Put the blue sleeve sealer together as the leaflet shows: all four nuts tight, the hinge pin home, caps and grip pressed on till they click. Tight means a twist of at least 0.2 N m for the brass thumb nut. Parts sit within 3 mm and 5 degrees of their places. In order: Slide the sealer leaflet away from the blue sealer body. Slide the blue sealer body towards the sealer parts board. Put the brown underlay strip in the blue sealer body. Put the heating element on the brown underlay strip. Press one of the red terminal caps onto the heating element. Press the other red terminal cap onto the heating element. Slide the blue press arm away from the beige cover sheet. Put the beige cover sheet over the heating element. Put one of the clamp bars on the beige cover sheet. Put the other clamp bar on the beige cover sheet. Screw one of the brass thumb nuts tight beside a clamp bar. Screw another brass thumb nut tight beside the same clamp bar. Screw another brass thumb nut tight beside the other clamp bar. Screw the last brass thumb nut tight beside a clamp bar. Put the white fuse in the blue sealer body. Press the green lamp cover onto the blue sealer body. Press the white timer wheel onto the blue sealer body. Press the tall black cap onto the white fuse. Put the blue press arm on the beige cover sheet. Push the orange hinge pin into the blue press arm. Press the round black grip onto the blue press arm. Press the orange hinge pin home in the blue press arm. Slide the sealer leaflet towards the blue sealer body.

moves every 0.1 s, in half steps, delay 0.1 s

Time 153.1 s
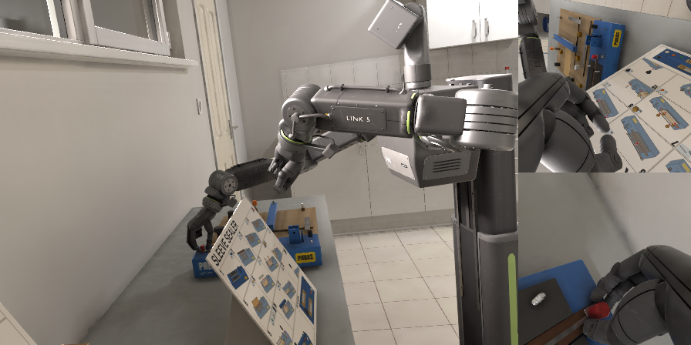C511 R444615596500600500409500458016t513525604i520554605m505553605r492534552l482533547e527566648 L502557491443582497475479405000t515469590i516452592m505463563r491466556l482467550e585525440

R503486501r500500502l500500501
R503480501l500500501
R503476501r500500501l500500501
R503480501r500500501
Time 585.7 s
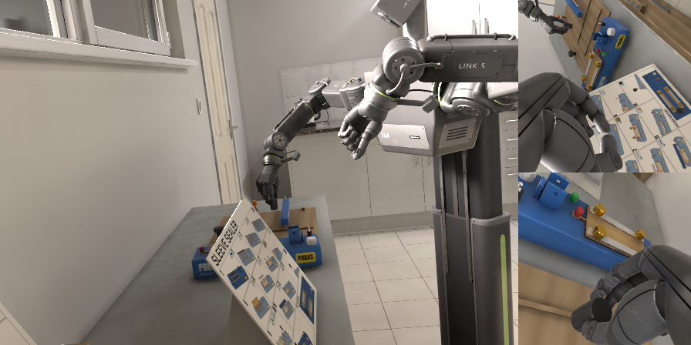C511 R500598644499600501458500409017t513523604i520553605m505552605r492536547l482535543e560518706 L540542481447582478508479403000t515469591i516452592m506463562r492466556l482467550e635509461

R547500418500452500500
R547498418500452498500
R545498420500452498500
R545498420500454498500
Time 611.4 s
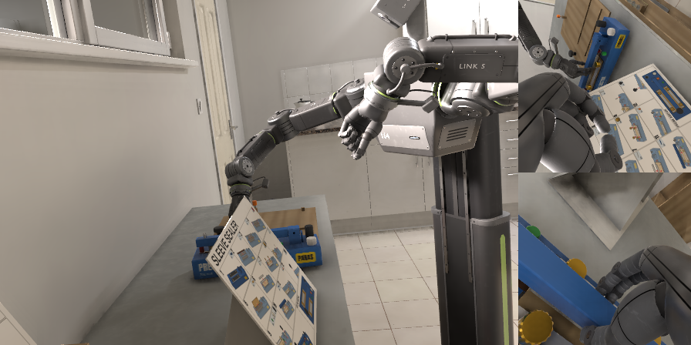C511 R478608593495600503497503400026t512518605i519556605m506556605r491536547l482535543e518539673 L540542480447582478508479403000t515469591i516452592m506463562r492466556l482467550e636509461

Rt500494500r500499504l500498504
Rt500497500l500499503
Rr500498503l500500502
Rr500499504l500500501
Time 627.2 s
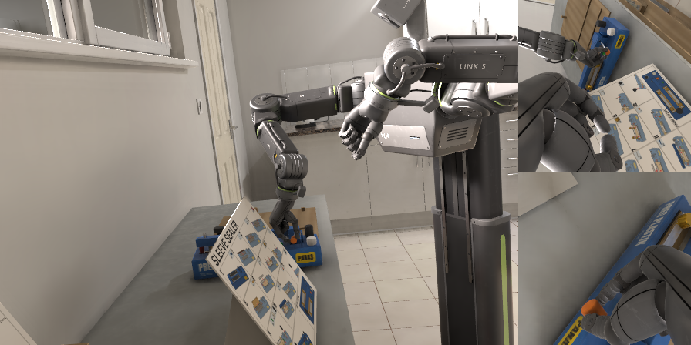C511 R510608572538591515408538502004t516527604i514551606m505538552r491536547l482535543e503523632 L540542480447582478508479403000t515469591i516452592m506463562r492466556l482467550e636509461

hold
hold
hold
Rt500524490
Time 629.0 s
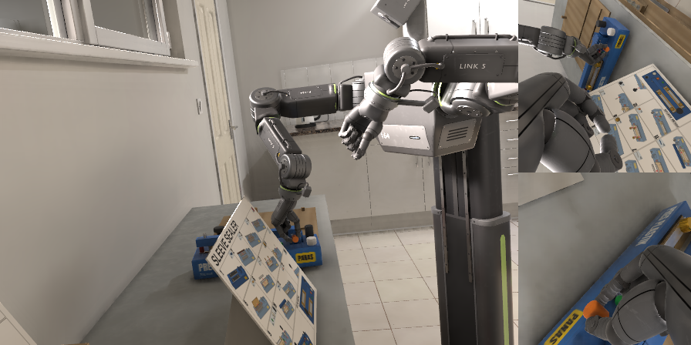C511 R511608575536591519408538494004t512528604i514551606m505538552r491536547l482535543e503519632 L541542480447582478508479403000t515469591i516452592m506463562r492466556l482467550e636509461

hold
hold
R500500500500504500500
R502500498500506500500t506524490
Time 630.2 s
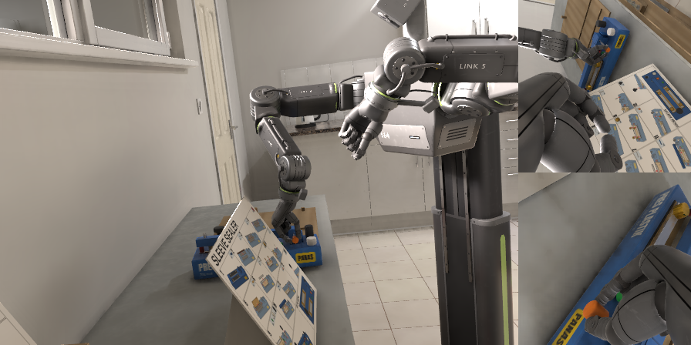C511 R511608574538591515408538508004t512527604i514551606m505538552r491536547l482535543e503518628 L540542480447582478508479403000t515469591i516452592m506463562r492466556l482467550e636509461

R501498506502506500500
hold
hold
hold
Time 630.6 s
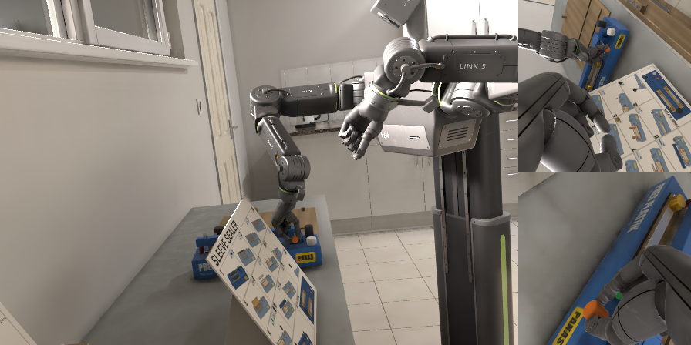C511 R511608574539591515408538513004t512527604i514551606m505538552r491536547l482535543e503518628 L540542480447582478508479403000t515469591i516452592m506463562r492466556l482467550e636509461

Rt505521492i503480491
R500500502t505519493i502482493
Rt504517494i503484494
Rt501516495i502485495
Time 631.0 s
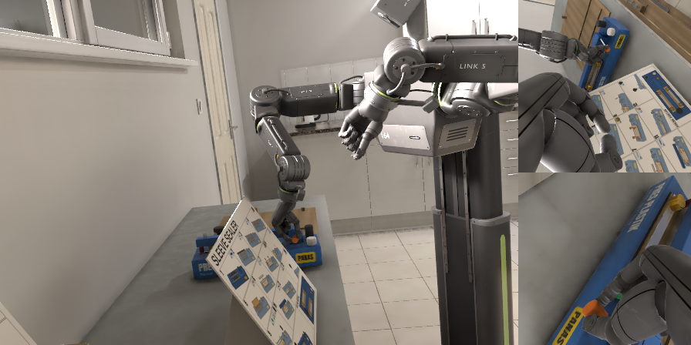C511 R511608574539591515408538513005t515527604i513551605m505538552r491536547l482535543e503518628 L540542480447582478508479403000t515469591i516452592m506463562r492466556l482467550e636509461

Rt500515495i503486495
Rt499514495i502486495
Rt499514496i502486495
Rt499513496
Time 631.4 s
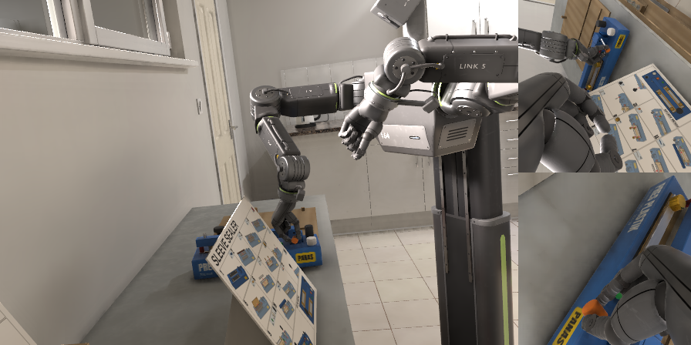C511 R511608574539591515408538513005t515527604i513551606m505538552r491536547l482535543e503518628 L540542480447582478508479403000t515469591i516452592m506463562r492466556l482467550e636509461

Ri502487495
hold
Rt500513496
Ri502487496
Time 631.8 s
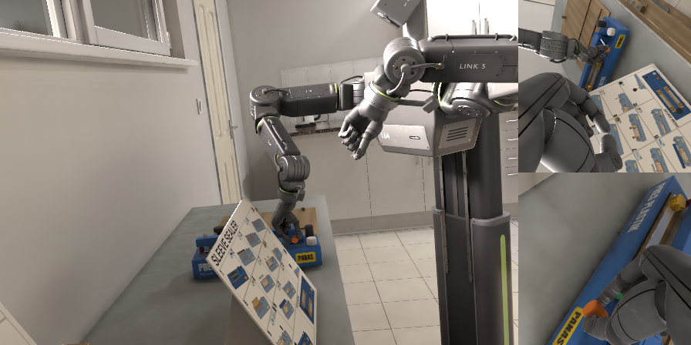C511 R511608574539591515408538513005t515527605i513551605m505538552r491536547l482535543e503518628 L540542480447582478508479403000t515469591i516452592m506463562r492466556l482467550e636509461

R502498504498496500500
R502498504496490500500
R502498504494484501500
R500498502494482501500
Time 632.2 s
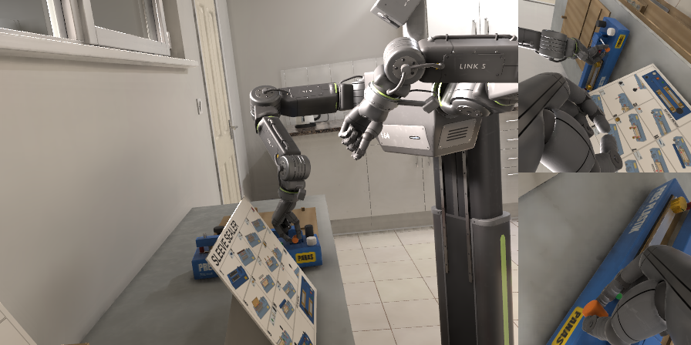C511 R511608574539591515408538510005t514527605i513551606m505538552r491536547l482535543e503518628 L540542480447582478508479403000t515469591i516452592m506463562r492466556l482467550e636509461

R500498502494482501500e500490504
R500498502494482501500t499513496
R500498504494482501500
R502500504496484500500
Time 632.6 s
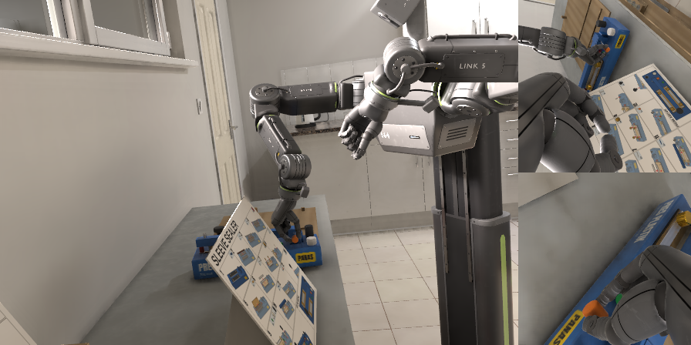C511 R511608574537592516407538498005t514527605i513551606m505538552r491536547l482535543e503516629 L540542480447582478508479403000t515469591i516452592m506463562r492466556l482467550e636509461

hold
R502500502498494500500
hold
hold
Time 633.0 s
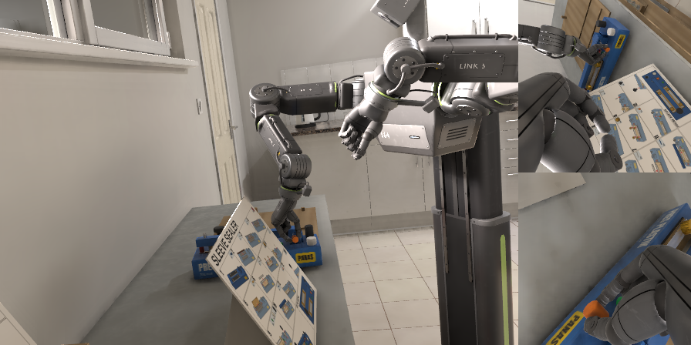C511 R511608574536592517408537492005t513527605i513551606m505538552r491536547l482535543e503516631 L540542480447582478508479403000t515469591i516452592m506463562r492466556l482467550e636509461

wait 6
R502498504
hold
R504496504
R506496503
hold
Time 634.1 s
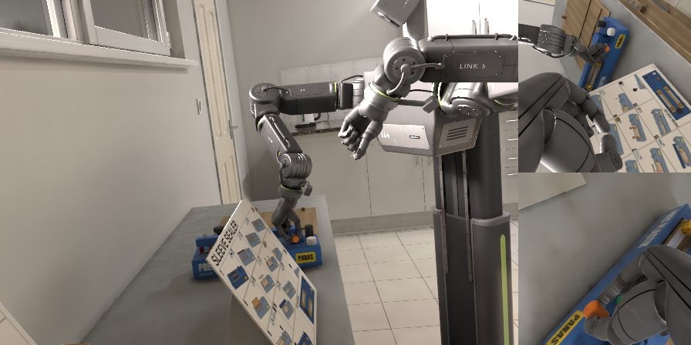C511 R511608575536592517408537491005t513527605i513551606m505538552r491536547l482535543e503516631 L540542480447582478508479403000t515469591i516452592m506463562r492466556l482467550e636509461

R504498504
hold
hold
R502498502
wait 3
R502498504
hold
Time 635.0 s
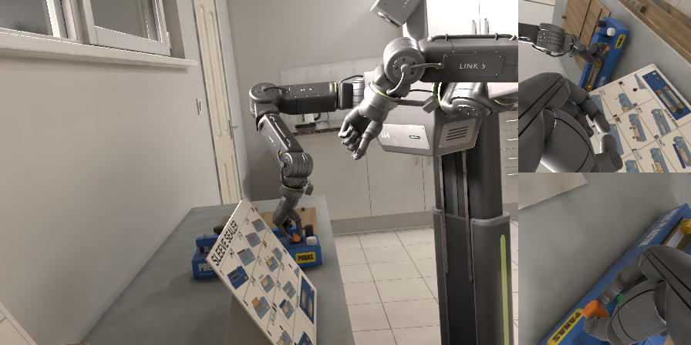C511 R512607575536592517408537491005t513527605i513551606m505538552r491536547l482535543e504516631 L540542480447582478508479403000t515469591i516452592m506463562r492466556l482467550e636509461

R503498506
R503500506
R501500508
R499500506502504500500
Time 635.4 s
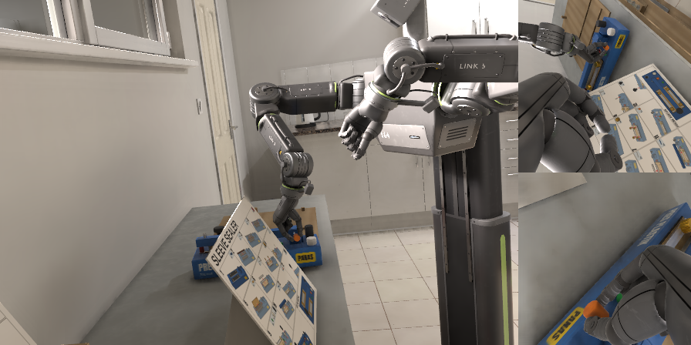C511 R512607575535592517408537491005t513527605i513551606m505538552r491536547l482535543e504516632 L540542480447582478508479403000t515469591i516452592m506463562r492466556l482467550e636509461

R499500506504506500500
R496500504504508500500
R496502504504508500500
R496502502504510500500
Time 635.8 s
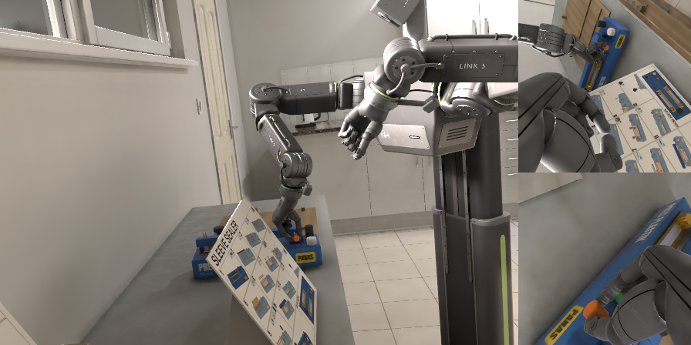C511 R511607576536592517407538495005t513527605i513551606m505538552r491536547l482535543e503516631 L540542480447582478508479403000t515469591i516452592m506463562r492466556l482467550e636509461

R498502502504510500500
hold
R500500504
hold
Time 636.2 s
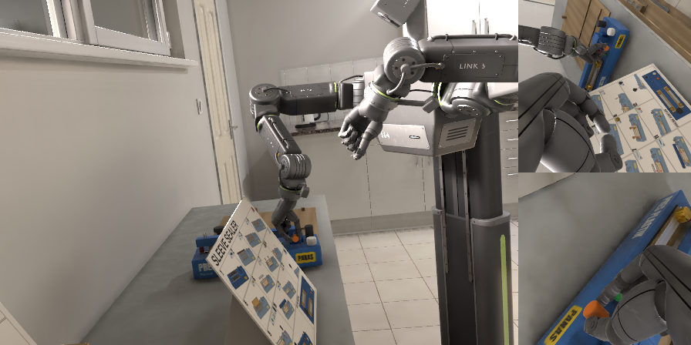C511 R511608576538591517408538501005t513527605i513551606m505538552r491536547l482535543e503516630 L540542480447582478508479403000t515469591i516452592m506463562r492466556l482467550e636509461

R500498504
hold
hold
Rt500512496
hold
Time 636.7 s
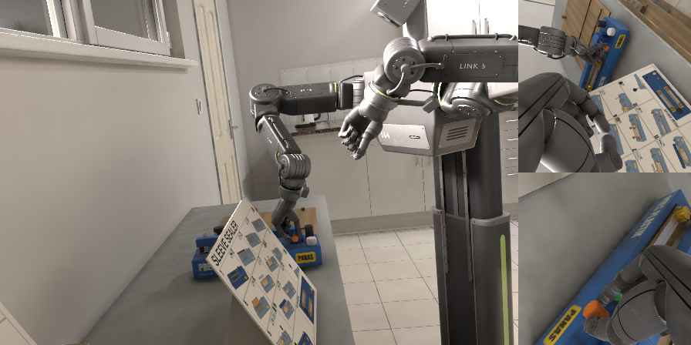C511 R511608576538591518408538501005t513527605i513551606m505538552r491536547l482535543e503516630 L540542480447582478508479403000t515469591i516452592m506463562r492466556l482467550e636509461

R501500506
R501500508
R501500510
R501498512
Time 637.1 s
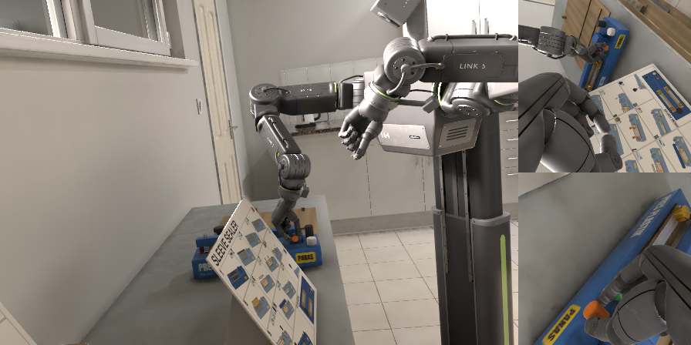C511 R511608577538591518408538501005t512527604i513551606m505538552r491536547l482535543e503516631 L540542480447582478508479403000t515469591i516452592m506463562r492466556l482467550e636509461

R501498512
R502498514
R502500514
R502500514
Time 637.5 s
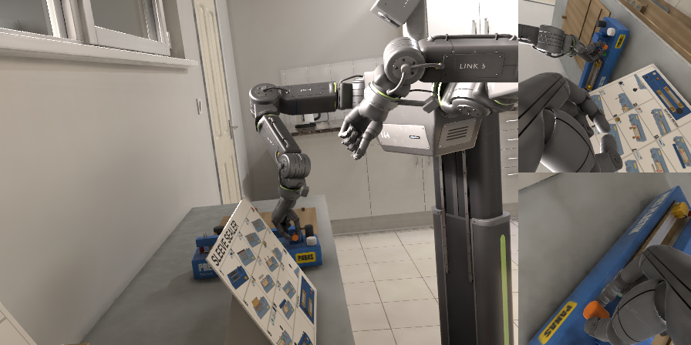C511 R511608578538591517408538501005t512527604i513551606m505538552r491536547l482535543e503516632 L540542480447582478508479403000t515469591i516452592m506463562r492466556l482467550e636509461

R502500514
R502498514
R502498514
R502498514
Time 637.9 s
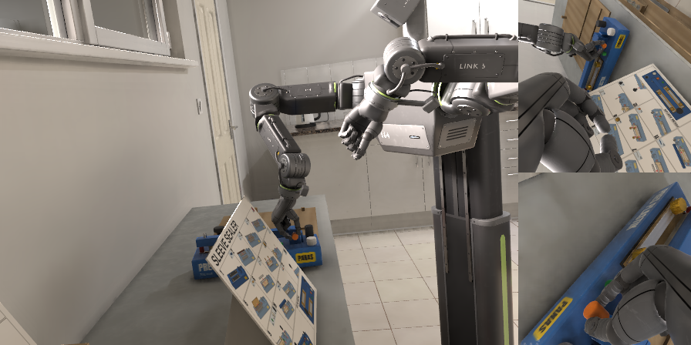C511 R511608580537591517407538501005t512527604i513551606m505538552r491536547l482535543e504516634 L540542480447582478508479403000t515469591i516452592m506463562r492466556l482467550e636509461

R500500514
R500500514
R502500514
R502498514
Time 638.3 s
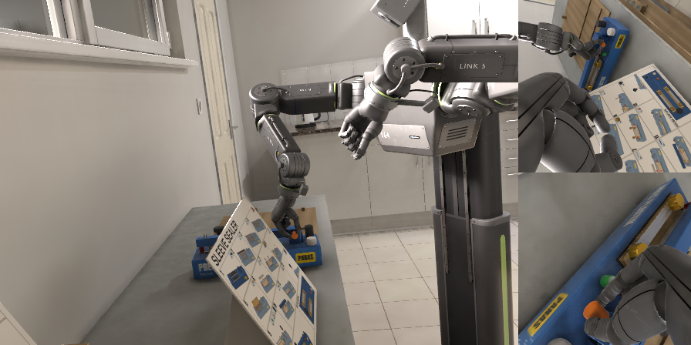C511 R511608582538591517408538501005t512527604i513551606m505538552r491536547l482535543e504516636 L540542480447582478508479403000t515469591i516452592m506463562r492466556l482467550e636509461

R502498514
R502498514
R502500514
R501500512
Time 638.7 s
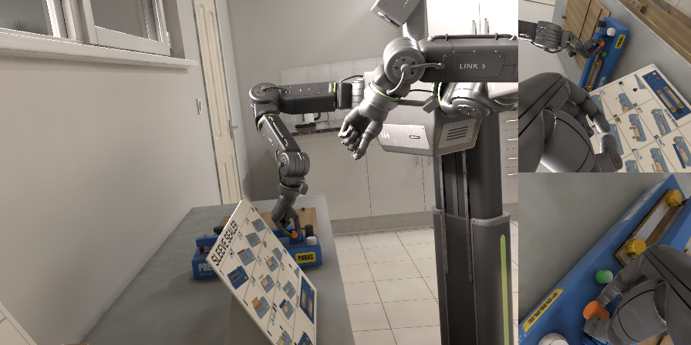C511 R511608584537591517407538501005t512527604i513551606m505538552r491536547l482535543e504516638 L540542480447582478508479403000t515469591i516452592m506463562r492466556l482467550e636509461

R501500510
hold
hold
hold
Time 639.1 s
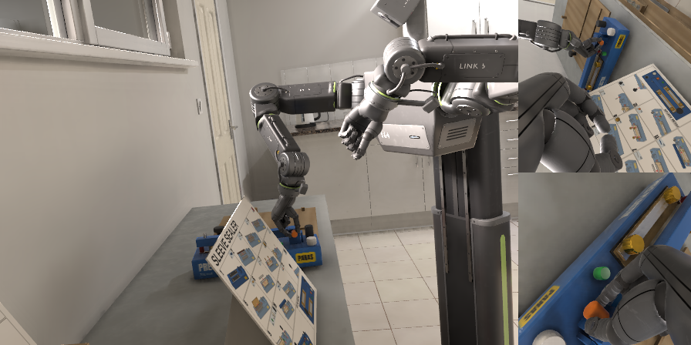C511 R511608586538591517408538501005t512527604i513551606m505538552r491536547l482535543e504516640 L540542480447582478508479403000t515469591i516452592m506463562r492466556l482467550e636509461

R500498504
R501498506
hold
R503500506
hold
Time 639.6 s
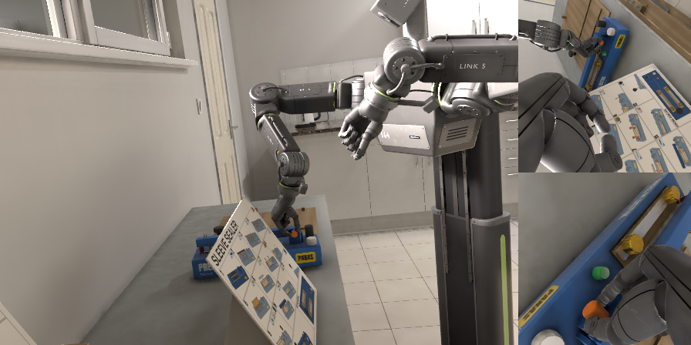C511 R511608586538591517408538501005t513527604i513551606m505538552r491536547l482535543e504516640 L540542480447582478508479403000t515469591i516452592m506463562r492466556l482467550e636509461

hold
Rt501509498i502490497
Rt500503499i501496499
R502498502t500499500i500501500
Rt499499500
Rt499498500i499502500
R500498500t499498500i499502500
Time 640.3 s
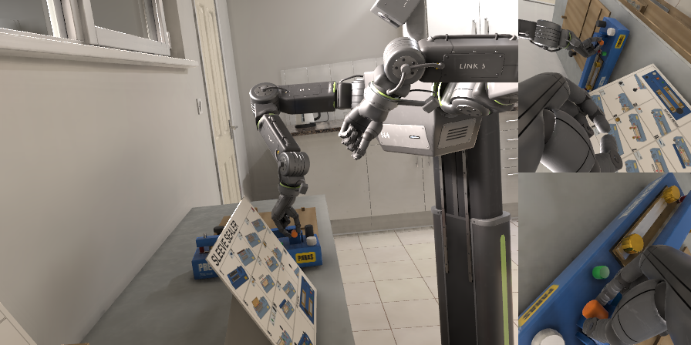C511 R511608586538591518407538501008t513525605i513553606m505538552r491536547l482535543e504516640 L540542480447582478508479403000t515469591i516452592m506463562r492466556l482467550e636509461

R498492498t500495500i500506500m500500501r500499501l500499501
R493482493t500494500i500507499m500500502r500498503e501484490
R491468489m500500505r500499505l500498504
R490458487m500500505
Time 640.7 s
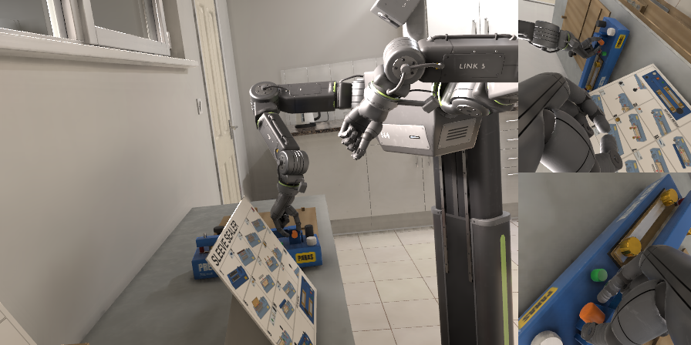C511 R510606585538591518408538501016t513520605i513559606m505538554r491534549l481534544e504515640 L540542480447582478508479403000t515469591i516452592m506463562r492466556l482467550e636509461

R493452491i500501500m500500505r500500502l501498503
R496454496t500499500m500500505r500500502l501499502
R500468502m500500502l501499502
Ri500499500m500500502r500500502
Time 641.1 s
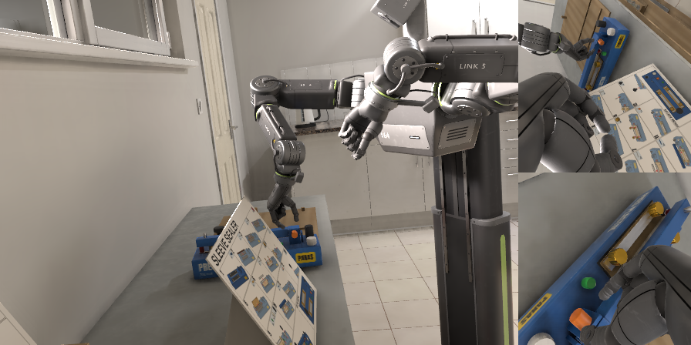C511 R509598583537591517407538501018t512518605i513561605m505537560r491534553l482532548e505510640 L540542480447582478508479403000t515469591i516452592m506463562r492466556l482467550e636509461

Rr500500502l500500501
hold
Rm500500501l500501501
Rr500500501
Rt500497500i500504501m500499504
Rt500488501i501512501m499503518
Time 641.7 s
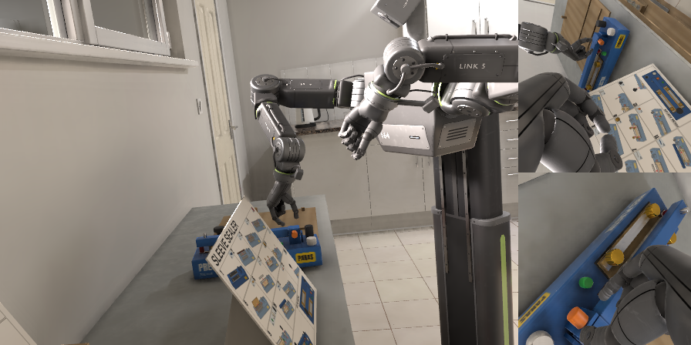C511 R509597583538591518408538501018t512518605i513561605m505537561r491534555l482533550e505509641 L540542480447582478508479403000t515469591i516452592m506463562r492466556l482467550e636509461

Rt500479500i503519501m498522537
Rt500475498i505523498m499544539
Ri503515498m500545525
Ri505510498m502534508
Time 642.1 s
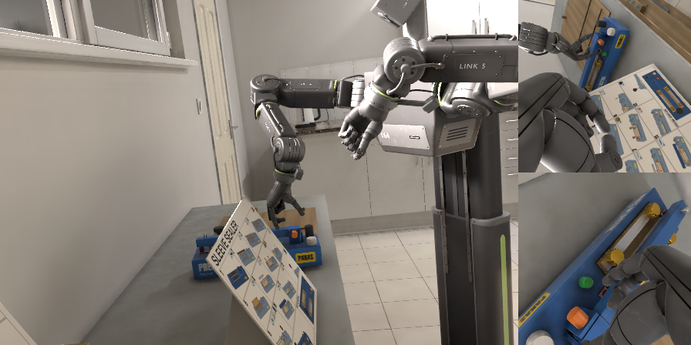C511 R509597584538591518408538501065t512496604i516583606m504564603r491534555l482533550e505509641 L540542480447582478508479403000t515469591i516452592m506463562r492466556l482467550e636509461

Ri503504499m502517500
hold
Rm500503500
hold
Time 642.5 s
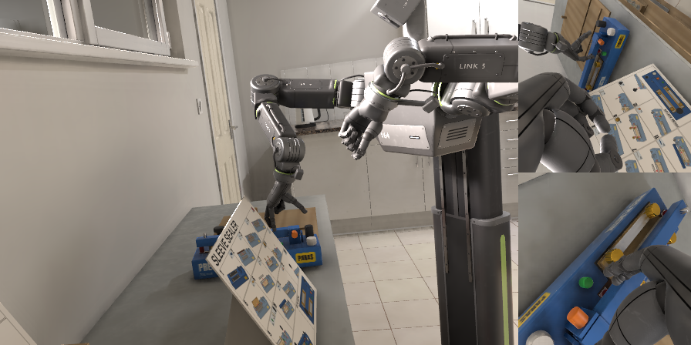C511 R509597584538591518408538501081t512490603i520589604m505590605r491534555l482533550e505509641 L540542480447582478508479403000t515469591i516452592m506463562r492466556l482467550e636509461

hold
R485498506496502498500t500507501i500495501m500498500
R465494510490502497500t500513502i500489501m500492500
R434490518481506494500t500515501i500486501m500488500
R410488524473508493500t500507501i500489500m500488500
R387486533467510490500t500505500i500496500m500490500e520530590
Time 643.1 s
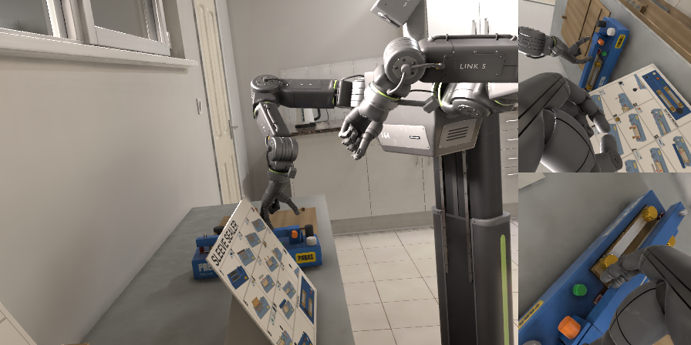C511 R504597584539591513408540500068t512501605i520579605m505583605r491534555l482533550e506510646 L541542480447582478508479403000t515469591i516452592m506463562r492466556l482467550e636509461

R375484537464510488500i500497500m500495500
R368482539462510488500t500504500i500499500m500500499
R365482538462512488500t501508500i500496500m500499500r500500499l500500499
R365482536460512488500t500502500i500499500r500499500l501500500
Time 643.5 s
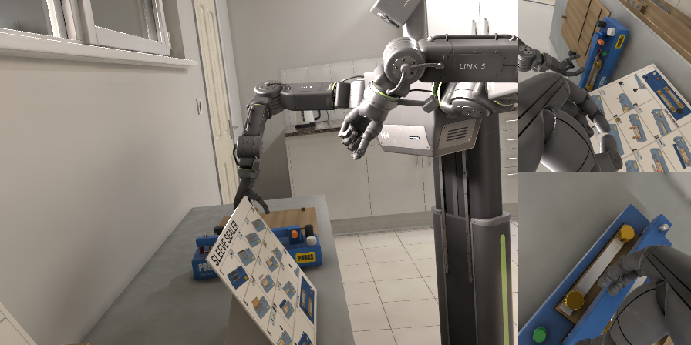C511 R483594589547588492411546497055t512506605i520573605m505574605r491534555l482533550e509514659 L540542481447582478508479403000t515469591i516452592m506463562r492466556l482467550e636509461

R365484536460512488500t500499500
R368486543463510492500t500496500i500501500r500500501l500500501
R375492555467508496500
R400502578476500505500
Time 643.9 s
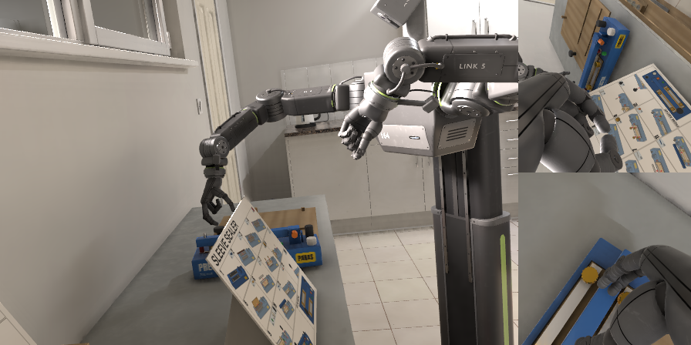C511 R460591594552580470415552491053t513507605i520572605m505573605r491533555l482533550e509521661 L540542480447582478508479403000t515469591i516452592m506463562r492466556l482467550e636509461

R431514599488492516500e505530509
R465524617501486528500e519514544
R492530626512480535500e532502567
R509534630517478538500
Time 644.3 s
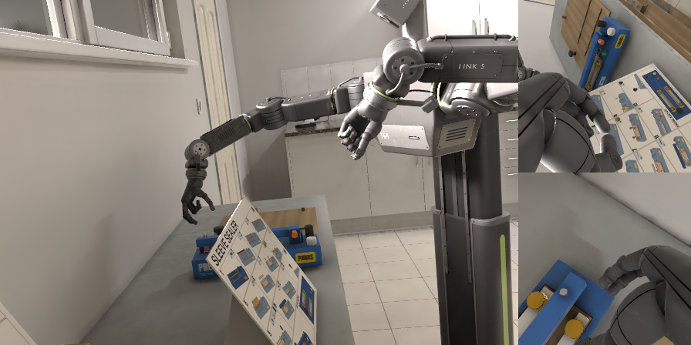C511 R445593610548580464412545484054t513506605i520572605m505573605r491534556l482533550e510527662 L540542480447582478508479403000t515469591i516452592m506463562r492466556l482467550e636509461

R515534629519478538500
R515536627520478536500
R515536627520478536500
R517538627520476536500
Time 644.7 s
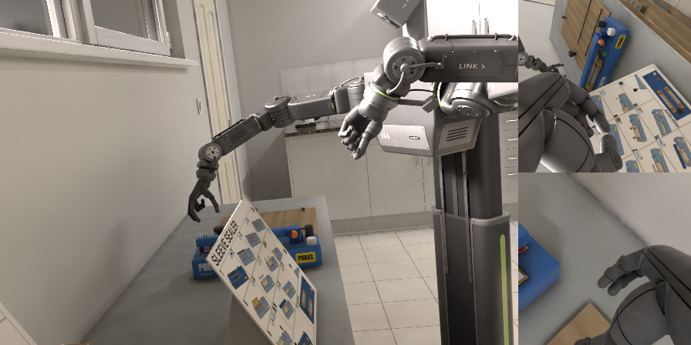C511 R446600633532592478407527476054t513506605i520572605m505573605r491534556l482533550e518527676 L540542481447582478508479403000t515469591i516452592m506463562r492466556l482467550e636509461

R517536627520476538500
R516534621518478536500
R515532611518482532500
R510524587513486525500
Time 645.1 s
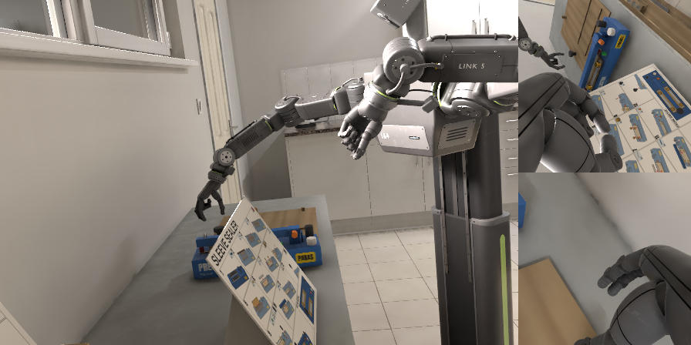C511 R448606655513599493407509465054t513506605i520572605m505573605r491534556l482533550e527529687 L540542481447582478508479403000t515469591i516452592m506463562r492466556l482467550e636509461

R507518564510490519500
R504510536
hold
R502498504
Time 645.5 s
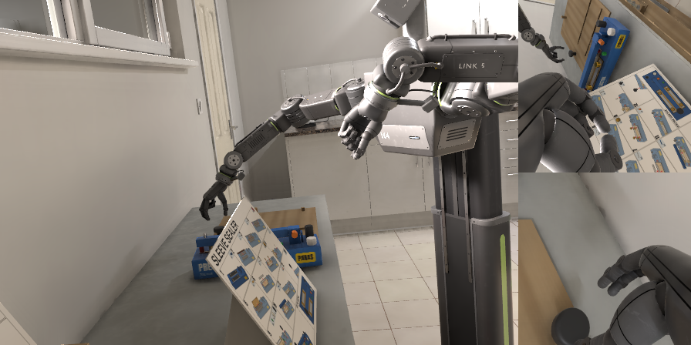C511 R448610668500600500409500458054t513506605i520572605m505573605r491534556l482533550e532529691 L540542481447582478508479403000t515469591i516452592m506463562r492466556l482467550e636509461

hold
hold
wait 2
R504498498500498500500
R504498496
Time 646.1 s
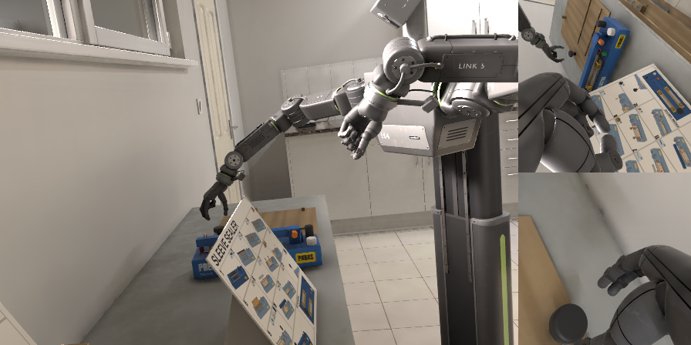C511 R448610668500600500409500458054t513506605i520572605m505573605r491534556l482533550e532529691 L540542481447582478508479403000t515469591i516452592m506463562r492466556l482467550e636509461

hold
hold
hold
R502512500
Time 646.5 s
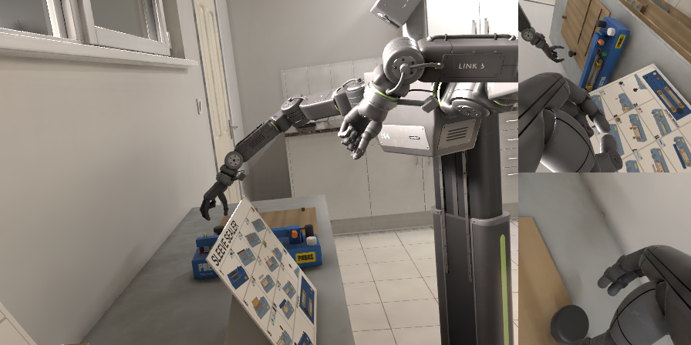C511 R449610668500600500409500458054t513506605i520572605m505573605r491534556l482533550e532529691 L540542481447582478508479403000t515469591i516452592m506463562r492466556l482467550e636509461

R504528500
R504548500
R504558502t500502500i500498500m500497500
R502554500t500504500i500495500m500495500
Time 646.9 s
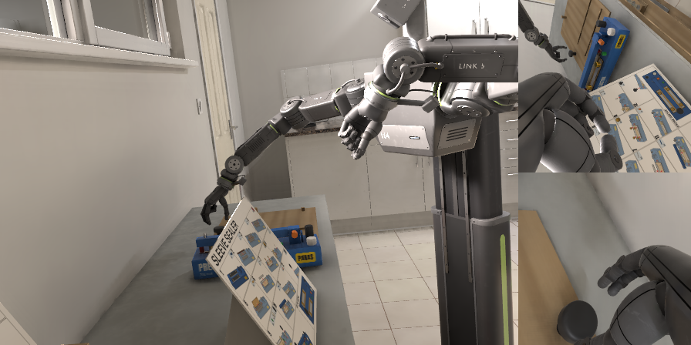C511 R449616668500600500410500457054t513506605i520572605m505573605r491534556l482533550e531531690 L540542481447582478508479403000t515469591i516452592m506463562r492466556l482467550e636509461

R502540500500502502500m500495500
R502522500t500504500i500495500m500495500e491510489
Rt500504500i500495500m500495500e493500493
Rt500504500i500495500m500495500
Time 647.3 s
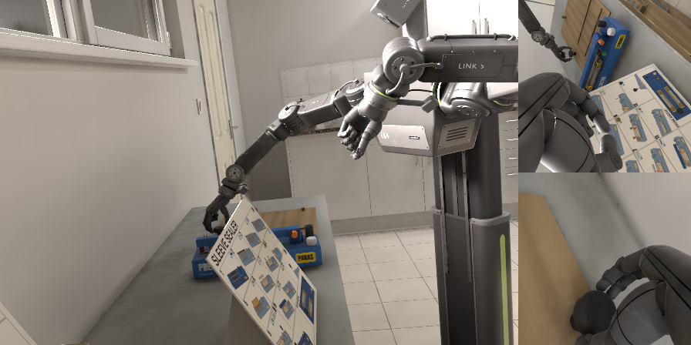C511 R449623668500600500409500458044t513510605i520567605m505567605r491534556l482533550e529535687 L540542481447582478508479403000t515469591i516452592m506463562r492466556l482467550e636509461

Rt500504500i500495500m500495500
Rt500504500i500495500m500495500
Rt500499500i500499500m500495500
Rt500504499i500498499m500498499
Rt500510498i500496499m500497498r500500498l501500498
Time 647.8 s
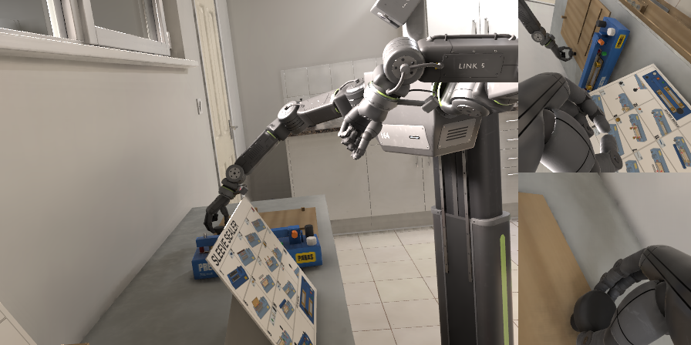C511 R449623668500600500409500458037t513512605i520562606m505562606r491534556l482533550e528535687 L540542481447582478508479403000t515469591i516452592m506463562r492466556l482467550e636509461

Rt501517497i499494499m500495498
R502496502i499493499m500494498r500500497
R502484500t501516497i499492498m500492498l501500498
R502468500i499491498r500500498
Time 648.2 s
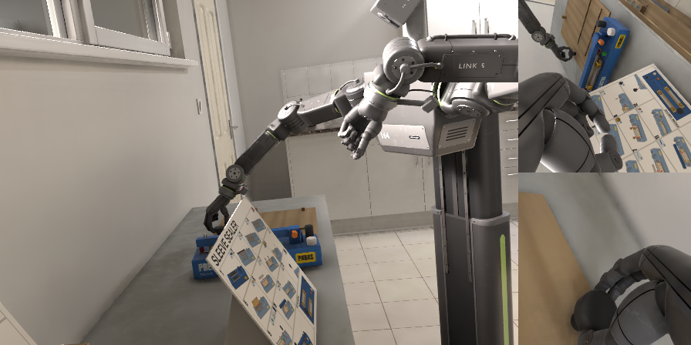C511 R449623668500600500409500458035t513515604i520562605m505562605r492534554l482533548e528535687 L540542481447582478508479403000t515469591i516452592m506463562r492466556l482467550e636509461

R502442498r500500498l501500498
R503422492500498500500r500500498l500500498
R501406470500494500500
R502406443500488500500r500500498l500500498
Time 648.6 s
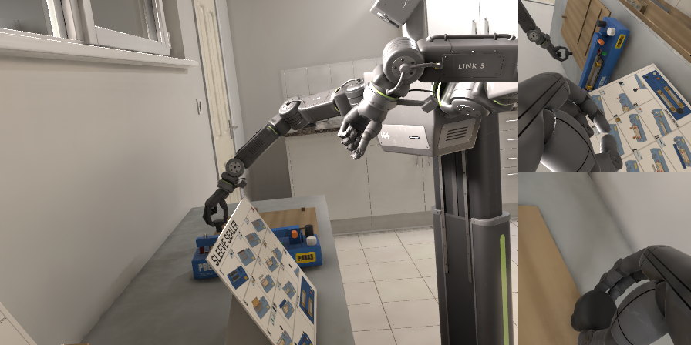C511 R449615668499600500409500458034t513514604i520561605m505561605r492534552l483533546e531531690 L540542481447582478508479403000t515469591i516452592m506463562r492466556l482467550e636509461

R500418413500482500500
R498434394500478500500
R496446382500476498500r500501498l500501499
R496450378500474498500
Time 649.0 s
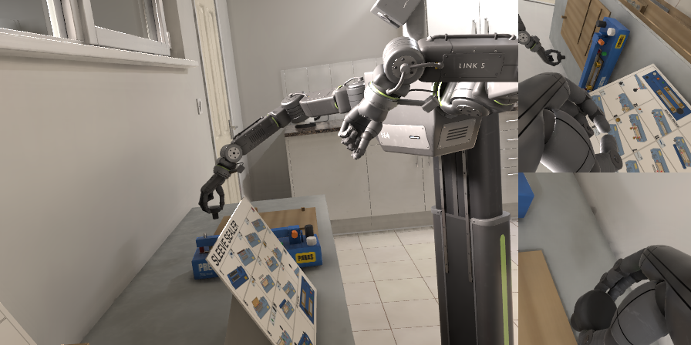C511 R448601655499600500413500450034t513514604i520561605m505561605r492533550l482533544e532526691 L540542481447582478508479403000t515469591i516452592m506463562r492466556l482467550e636509461

R498452379500474500500e462490466
R500454379498474500500e455486459
R500464377498474500500e452486451
R499474373500474500500e449494441
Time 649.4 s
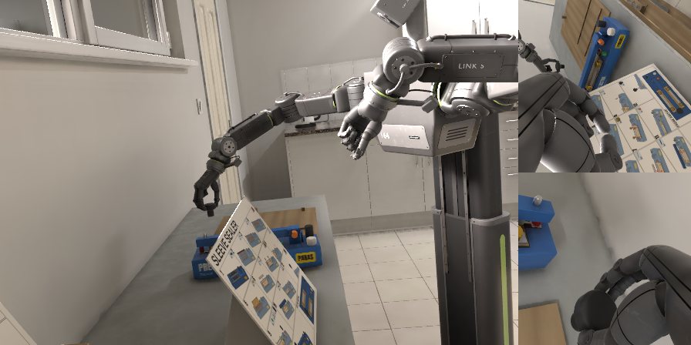C511 R447593634500600500422500437034t513514604i520561605m505561605r492534548l482534544e526525686 L540542481447582478508479403000t515469591i516452592m506463562r492466556l482467550e636509461

R497488371500474500500
R497500373500474500500
R499506383498476500500
R500508395498478500500
